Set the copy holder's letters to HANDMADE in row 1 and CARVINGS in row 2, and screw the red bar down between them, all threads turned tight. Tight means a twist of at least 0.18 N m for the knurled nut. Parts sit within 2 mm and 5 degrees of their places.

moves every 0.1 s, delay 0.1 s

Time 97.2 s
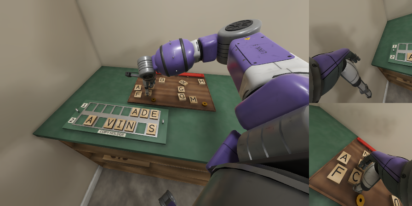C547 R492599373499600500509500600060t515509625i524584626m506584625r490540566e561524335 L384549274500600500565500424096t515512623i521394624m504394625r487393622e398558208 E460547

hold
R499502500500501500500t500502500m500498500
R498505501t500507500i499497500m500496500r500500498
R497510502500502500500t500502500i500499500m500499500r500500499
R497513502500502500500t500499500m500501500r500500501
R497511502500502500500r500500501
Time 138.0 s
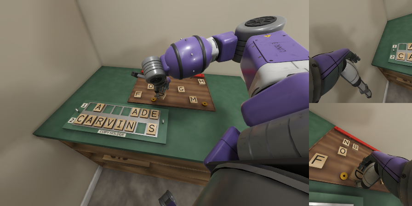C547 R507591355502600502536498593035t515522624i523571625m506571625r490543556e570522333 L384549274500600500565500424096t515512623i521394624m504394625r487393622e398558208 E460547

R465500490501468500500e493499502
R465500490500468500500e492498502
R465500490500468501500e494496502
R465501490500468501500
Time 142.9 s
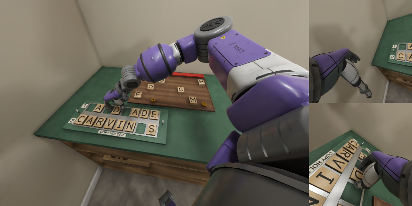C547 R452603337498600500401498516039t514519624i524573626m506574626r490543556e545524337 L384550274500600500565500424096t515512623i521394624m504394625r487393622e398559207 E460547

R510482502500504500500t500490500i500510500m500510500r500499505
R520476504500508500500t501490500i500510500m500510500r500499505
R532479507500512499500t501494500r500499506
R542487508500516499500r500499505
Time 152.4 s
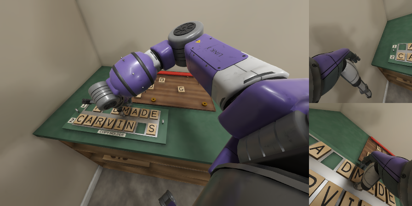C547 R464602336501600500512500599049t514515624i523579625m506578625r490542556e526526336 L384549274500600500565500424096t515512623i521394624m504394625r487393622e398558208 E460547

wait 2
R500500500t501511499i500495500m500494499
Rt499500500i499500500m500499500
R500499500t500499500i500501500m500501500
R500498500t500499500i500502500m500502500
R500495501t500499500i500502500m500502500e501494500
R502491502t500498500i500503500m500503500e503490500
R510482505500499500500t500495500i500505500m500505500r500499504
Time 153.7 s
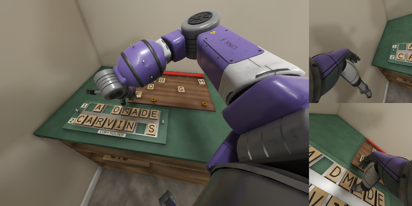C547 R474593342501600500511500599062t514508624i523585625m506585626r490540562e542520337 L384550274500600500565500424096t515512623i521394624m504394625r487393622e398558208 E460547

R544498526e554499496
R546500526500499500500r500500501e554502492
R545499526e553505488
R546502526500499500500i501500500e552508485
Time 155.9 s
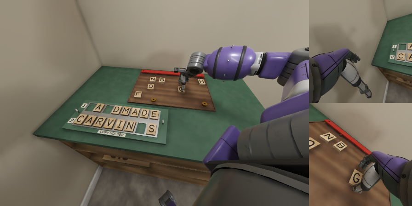C547 R544599382500600500507500600063t515508624i524585625m506586626r490540566e600532312 L384549274500600500565500424096t515512623i521394624m504394625r487393622e398558208 E460547

R500510500500501500500
R501513500500502500500
R501511500500502500500
R500507500
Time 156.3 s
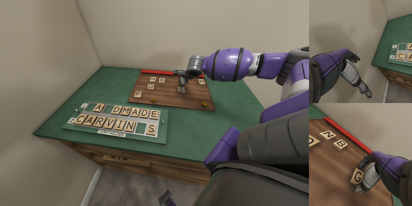C547 R544602382500600500508500600063t515508624i524585625m506586626r490540566e600531313 L384549274500600500565500424096t515512623i521394624m504394625r487393622e398558208 E460547

R500503500500501500500
hold
hold
hold
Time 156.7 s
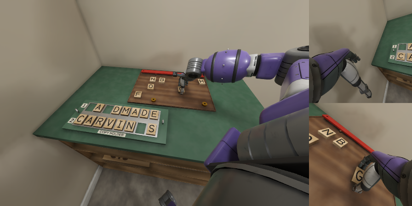C547 R544604382500600500510500600063t515508624i524585625m506586626r490540566e599531314 L384549274500600500565500424096t515512623i521394624m504394625r487393622e398558208 E460547

R500500500500499501500t500505500i500495500m500495500
R500500500500498501500
R500500500500498500500t500505500i500495500m500495500
R500500500500498500500t500504500i500495500m500495500
R500500500500498500500t500504500i500495500m500495500
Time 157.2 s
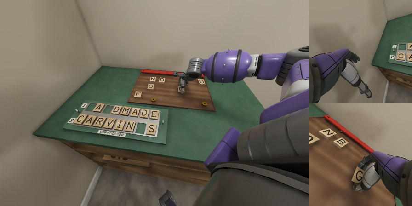C547 R544604382499600500508500600053t515512624i524580625m506581626r490540566e599532314 L384549274500600500565500424096t515512623i521394624m504394625r487393622e398558208 E460547

Rt499500500i499500500m500499500
Rt500508499i499498500m500497499r500500499
Rt501517498i499494499m500494498r500500497
Rt502522497i499490499m500491498
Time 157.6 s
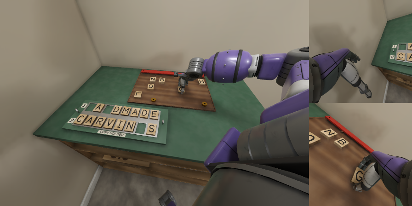C547 R544604382499600500506500600052t515512624i524579625m506579626r490540565e600532313 L384549274500600500565500424096t515512623i521394624m504394625r487393622e398558208 E460547

R499496500t501520497m500490498r500500497
R496491499t501521496i499488498m499488497r500500497
R487480496
R477472492500501499500r500500497
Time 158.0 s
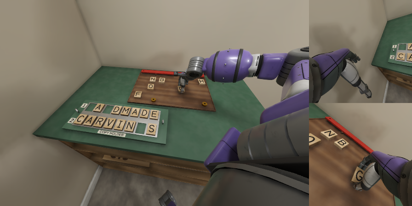C547 R544603382499600500506500600049t515515624i523578625m506579625r490540562e600532313 L384549274500600500565500424096t515512623i521394624m504394625r487393622e398558208 E460547

R464474486
R454481480501501499500m500490498r500501497
R452490476
R451496473500501499500
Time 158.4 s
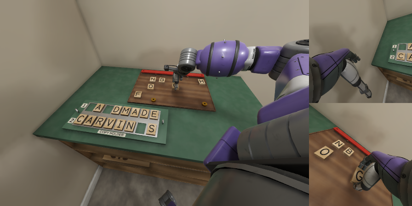C547 R530593377500600501508499600049t515514624i523578625m506578625r490540558e595529318 L384549274500600500565500424096t515512623i521394624m504394625r487393622e398558208 E460547

R455500470500501499500r500501499
R458501467500501499500e464491522
R462501464500501499500
R464499462500502499500r500501499
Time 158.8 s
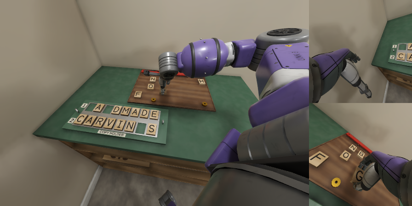C547 R511592364502600501509499600049t515514624i523578625m506578625r490542557e581526327 L384549274500600500565500424096t515512623i521394624m504394625r487393622e398558208 E460547

R468500460
R470500457500501499500e458495514
R474501455500501499500e458495512
R477500453500501499500e457497510
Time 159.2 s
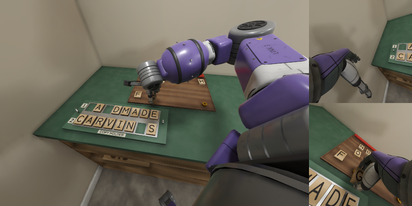C547 R497592347503600502511498599049t515514624i523578625m506578625r490543556e565524334 L384549274500600500565500424096t515512623i521394624m504394625r487393622e398558208 E460547

R481503450500501499500
R483506448500501499500
R487511451500501499500e448504501
R491514457500501499500e450502497
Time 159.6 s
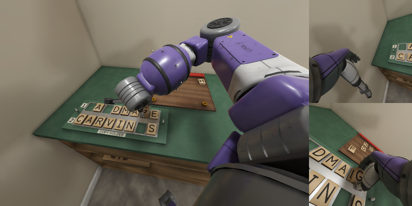C547 R489592326504600503513497599049t515514624i523578625m506578625r490543556e545524337 L385549274500600500565500424096t515512623i521394624m504394625r487393622e398558208 E460547

R495511471e465502496
R498507485
R500504494
hold
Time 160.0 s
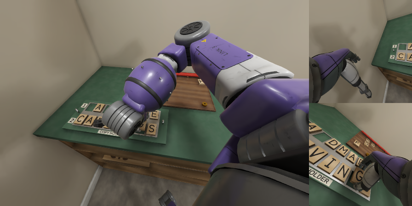C547 R487597313505600503514496599049t515514624i523578625m506578625r490543556e530526336 L384549274500600500565500424096t515512623i521394624m504394625r487393622e398558208 E460547

hold
hold
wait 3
R499502500500502500500
R498505499500503500500
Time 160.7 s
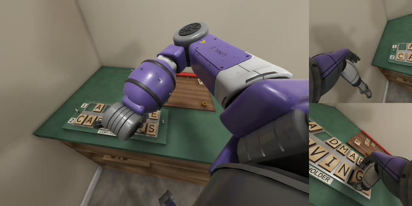C547 R487598312505600503514497599049t515514624i523578625m506578625r490543556e529526336 L384549274500600500565500424096t515512623i521394624m504394625r487393622e398558208 E460547

R498507499500503500500
R499507499
R500506500
R500504500
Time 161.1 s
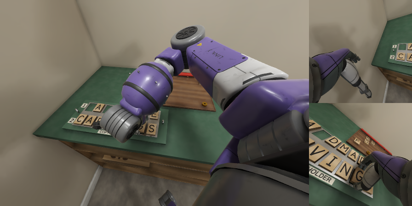C547 R486600312505600502517497598049t515514624i523578625m506578625r490543556e528528336 L384549274500600500565500424096t515512623i521394624m504394625r487393622e398558208 E460547

hold
hold
R499500499
R498500498
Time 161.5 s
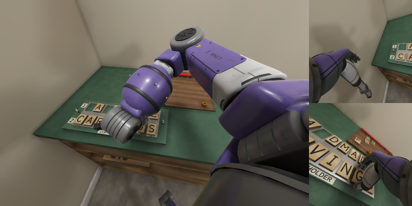C547 R486601312505600502517497598049t515514624i523578625m506578625r490543556e528529336 L384549274500600500565500424096t515512623i521394624m504394625r487393622e398558208 E460547

R498501498499500501500
R499501499499500503500
R501502500498500504500
R502502501498500504500
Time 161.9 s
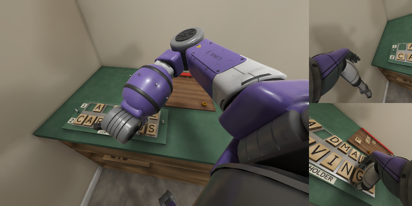C547 R486602312502600501517499598049t514515624i523578625m506579626r490543556e529529336 L384549274500600500565500424096t515512623i521394624m504394625r487393622e398558208 E460547

R501502501499500503500
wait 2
R500500500t502516498i500492499m500491498
Rt501505500i500497500m500497500
R500499500t500499500i500501500m500501500
R500498500t500499500i500501500
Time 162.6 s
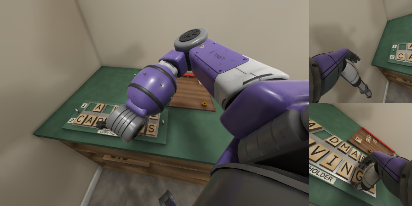C547 R486602312499600500517500598050t514514624i524578625m506579626r490543556e531530337 L384549274500600500565500424096t515512623i521394624m504394625r487393622e398558208 E460547

R500495500t500499500i500502500m500502500
R500491502t500498500i500502500m500502500
R501482509t500495500i500505500m500506500r500499502
R502476519500499500500t500496500m500505500r500499505e522479502
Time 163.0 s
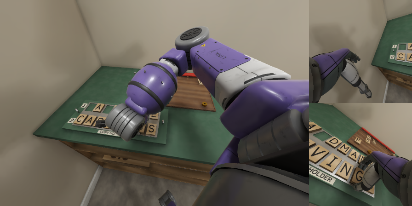C547 R486600312499600500517500598054t514512624i524580625m506581626r490543556e532529337 L384549274500600500565500424096t515512623i521394624m504394625r487393622e398558208 E460547

R504480533r500499505e534479502
R506488546500499500500t501500500r500499506e542488500
R508494554500499500500i500501500r500499505e543493498
R508498556500499500500r500499504
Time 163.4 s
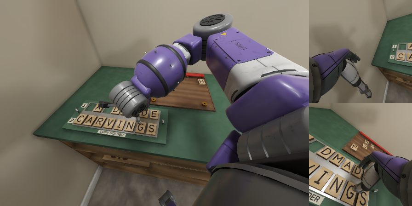C547 R487592325499600500516500599062t514508624i524584625m506586626r490541561e545522337 L384549274500600500565500424096t515512623i521394624m504394625r487393622e398558208 E460547

R507500555500499500500
R507500556501499500500r500500501
R507501557501498500500r500500501
R507500556e514499497
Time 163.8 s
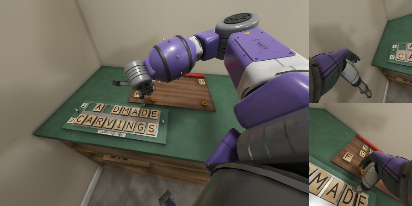C547 R490591349500600499515501599062t515508624i524585625m506586626r490540565e558521336 L385549274500600500565500424096t515512623i521394624m504394625r487393622e398558208 E460547

R507500557500499501500e507498498
R507500556500499501500
R507501556501499500500
R507501556501499500500
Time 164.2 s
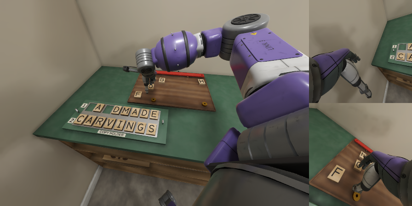C547 R493591373500600499512501599062t515508624i524585625m506586626r490540566e562521335 L384549274500600500565500424096t515512623i521394624m504394625r487393622e398558208 E460547

R506505557501498500500
R506508556e482505504
R505514549501499501500e479506504
R504516541501499501500e478510504
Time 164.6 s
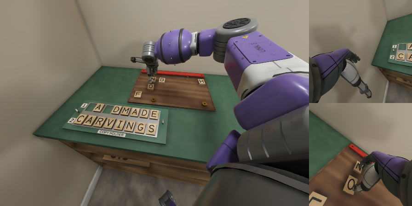C547 R496593397500600499510501599062t515508624i524585625m506586626r490540566e557524336 L384549274500600500565500424096t515512623i521394624m504394625r487393622e398558208 E460547

R503515527e483511503
R500509514e490507501
R499504505e495504501
hold
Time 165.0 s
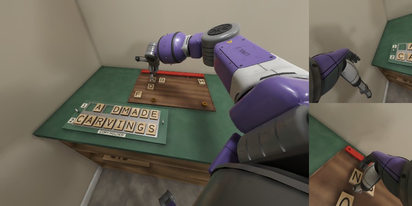C547 R498598409500600500509500600062t515508624i524585625m506586626r490540566e550527337 L384549274500600500565500424096t515512623i521394624m504394625r487393622e398558207 E460547

hold
hold
hold
R499502500
R500505500500499500500
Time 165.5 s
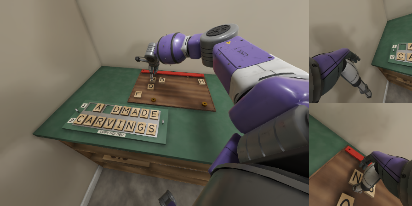C547 R498599410500600500510500600062t515508624i524585625m506586626r490540566e550527337 L384549274500600500565500424096t515512623i521394624m504394625r487393622e398558208 E460547

R501510500
R501514501500498500500
R500512501
R500507501
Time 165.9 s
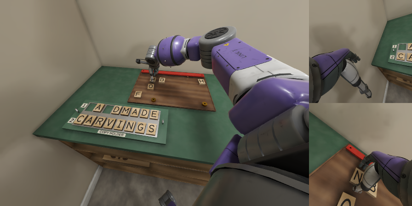C547 R498602410500600500508500600062t515508624i524585625m506586626r490540566e549529337 L384549274500600500565500424096t515512623i521394624m504394625r487393622e398558208 E460547

hold
hold
hold
Rt500505500i500495500m500495500
R501500500500502500500
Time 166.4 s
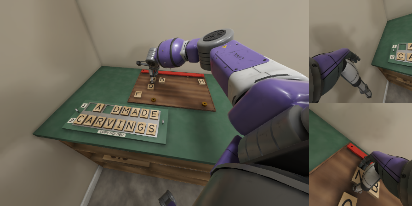C547 R498604410500600500507500600062t515508624i524585625m506586626r490540566e549530337 L384549274500600500565500424096t515512623i521394624m504394625r487393622e398558208 E460547

Rt500505500i500495500m500495500
R500500500500502500500t500504500i500495500m500494500
Rt500504500i500495500m500494500
Rt500501500i500499500m500499499
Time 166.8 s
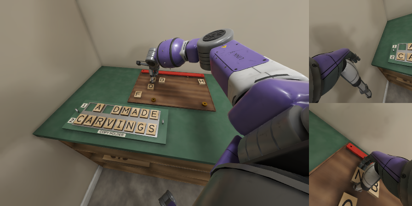C547 R498604410499600500510500600052t515513624i524580625m506580626r490540566e549530337 L384549274500600500565500424096t515512623i521394624m504394625r487393622e398558208 E460547

Rt500509500i500498500m500497499r500500499
Rt501517498i499494499m500494498r500500497
Rt501522497i499491499m500491498
R499497499i499490499m500490498r500500497
R498491498t501521496i499488498m499488497r500500497
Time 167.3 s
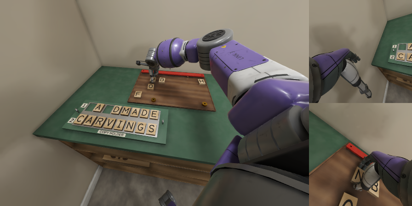C547 R498604410499600500510500600049t515515625i524579625m507579625r490540564e549530337 L384549274500600500565500424096t515512623i521394624m504394625r487393622e398558208 E460547

R493480492
R486472483500501499500t502521496r500500497
R477473473e500482499
R471480466i499490499r500501497e494485500
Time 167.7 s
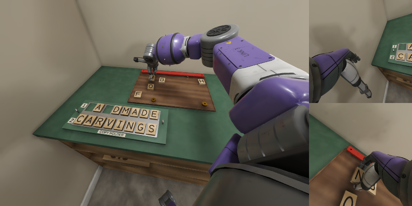C547 R494595405500600500511500599049t515514625i524578625m506578625r490540560e550525337 L384549274500600500565500424096t515512623i521394624m504394625r487393622e398558208 E460547

R468490463500500499500e489489500
R467497461500501499500
R466501460m500490498r500501498
R466500460500500499500
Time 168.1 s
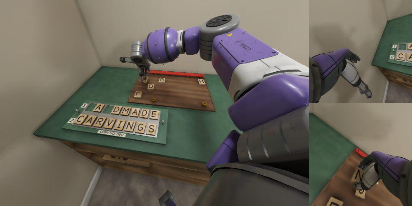C547 R482592391501600501512499599049t515515625i523578625m506578625r490541557e546522337 L384549274500600500565500424096t515512623i521394624m504394625r487393622e398558208 E460547

R467500461500500498500e474496499
R466500460e470496498
R466500460500501499500e468498497
R466500459e466498495
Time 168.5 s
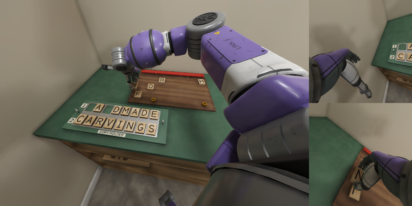C547 R467591372503600502512498599049t515515624i523579625m506578625r490542556e532521336 L384549274500600500565500424096t515512623i521394624m504394625r487393622e398558208 E460547

R466500459500501499500
R467499461500501499500
R467505460
R468506462500500499500e462503487
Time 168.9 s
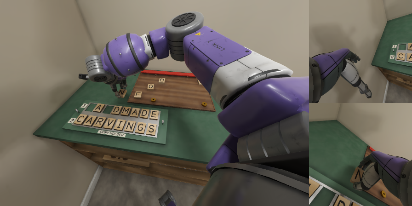C547 R454592357504600502514497599049t515515624i523579625m506578625r490542556e521521334 L384550274500600500565500424096t515512623i521394624m504394625r487393622e398558208 E460547

R471511465500500499500
R475513470t500521496i499489498r500501500
R483511480
R491507490500500500500
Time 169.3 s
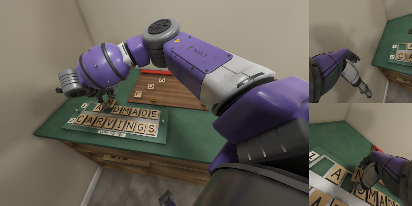C547 R442596342505600502514497599049t515515624i523578625m506578625r490542556e507524328 L384549274500600500565500424096t515512623i521394624m504394625r487393622e398558208 E460547

R497504497
hold
hold
hold
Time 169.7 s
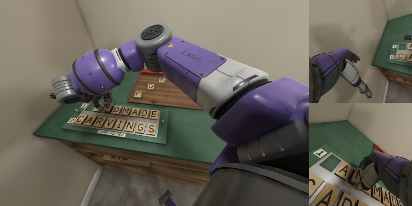C547 R440598340505600502514497599049t514515624i523578625m506578625r490543556e504526327 L384549274500600500565500424096t515512623i521394624m504394625r487393622e398558208 E460547

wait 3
R500503501
R499506501
R500508501
R500508500
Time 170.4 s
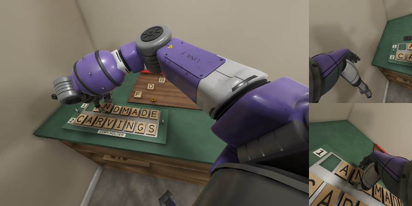C547 R439600340505600502514497599049t514515624i523578625m506578625r490543556e504527327 L384549274500600500565500424096t515512623i521394624m504394625r487393622e398558208 E460547

R500506500
R500503500
R500501500
hold
R498501499
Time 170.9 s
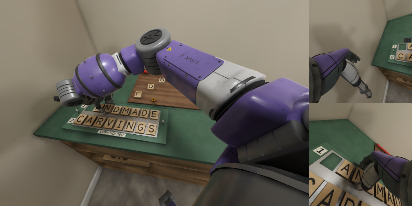C547 R439601340505600502514497599049t514514624i523578625m506578625r490543556e503528327 L384549274500600500565500424096t515512623i521394624m504394625r487393622e398558208 E460547

R497501498t502521496
R498501498500501501500
R500501499499501503500
R501502500499500504500
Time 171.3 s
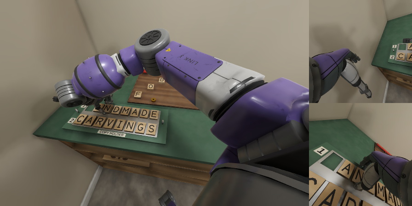C547 R439602339504600502515497599049t514515624i523578625m506579625r490543556e503528326 L384549274500600500565500424096t515512623i521394624m504394625r487393622e398558208 E460547

R502502501498499504500
R501501501499500503500
hold
hold
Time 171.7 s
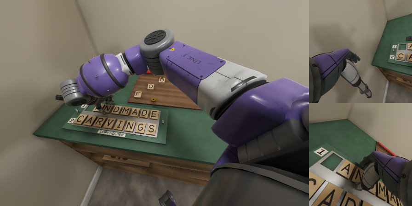C547 R439602340499600501514500599049t514515624i523578625m506578625r490543556e506529328 L384549274500600500565500424096t515512623i521394624m504394625r487393622e398558208 E460547

hold
Rt502516497i500492499m500492498
Rt501505500i500497500m500497500
R500500500t500499500i500501500m500501500
R500498500t500499500i500502500m500502500
R500495500t500499500i500502500m500502500
R502491501t500498500i500502500m500502500e502491501
R509482504t500495500i500505500m500505500r500499502
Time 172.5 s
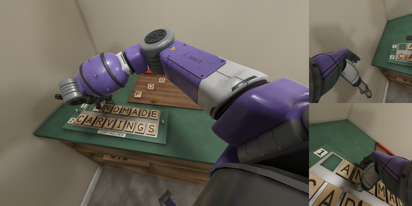C547 R439601340499600500515500599054t514512624i524580625m506581625r490543556e506528328 L384549274500600500565500424096t515512623i521394624m504394625r487393622e398558208 E460547

R518475508500499500500r500499505
R531479514t501498500r500497506
R543487519r500498506
R549495522500499500500r500499505e550492514
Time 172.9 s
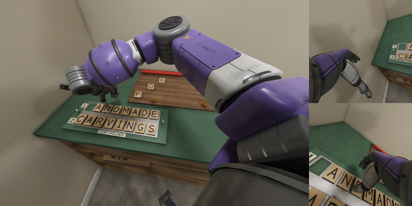C547 R452592345499600500514500599062t515508624i524585625m506585625r490540562e519521334 L384549274500600500565500424096t515512623i521394624m504394625r487393622e398558208 E460547

R551499523e553494511
R552500523500499499500r500500502e553495507
R552500523500499499500e554497503
R552500523499499500500e557500500
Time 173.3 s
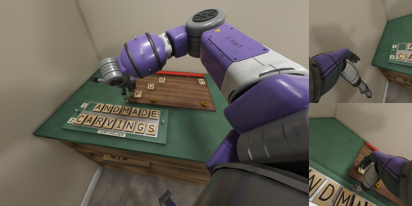C547 R471592354499600501512499599062t515508624i524585625m506585625r490540565e536520337 L384549274500600500565500424096t515512623i521394624m504394625r487393622e398558208 E460547

R552501523499499500500e555503496 Le499501501
R554501523500499499500e555505492
R551496524501499500500e554503487
R552502522500499499500e550508485
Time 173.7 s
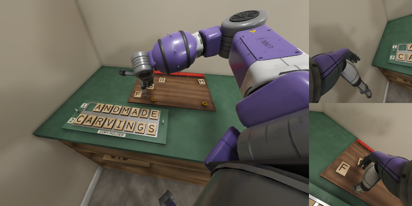C547 R495592365499600500510500599062t515508624i524585625m506585625r490540566e566521334 L384549274500600500565500424096t515512623i521394624m504394625r487393622e398558208 E460547

R552499524500499500500e549508481
R552501523500499500500e545510479
R552500523500499500500
R552500523500499500500
